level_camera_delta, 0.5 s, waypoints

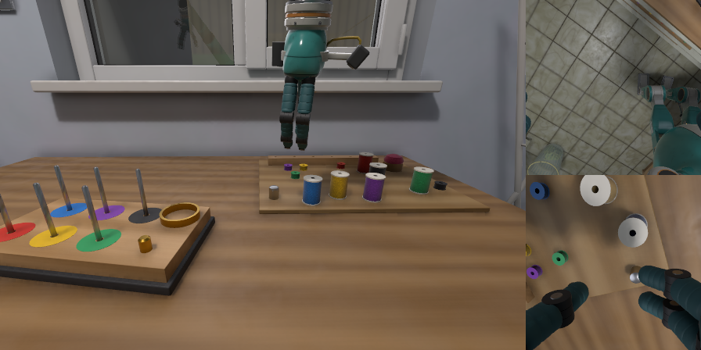R 59 66 388, 0 98 20, -27 19 -94, 38, tips 0 -28 145, 12 27 147, -12 27 147. L -467 -287 -78, 0 100 0, 83 0 56, 126, tips 0 75 145, 12 -74 147, -12 -74 147. Base. Head -34 20. Camera 194, 0 34 94, 100 0 0

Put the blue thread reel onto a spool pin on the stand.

R529526490478515500499t500500500i500500500m500500500 L501499500500500500500 B500500500 E500500
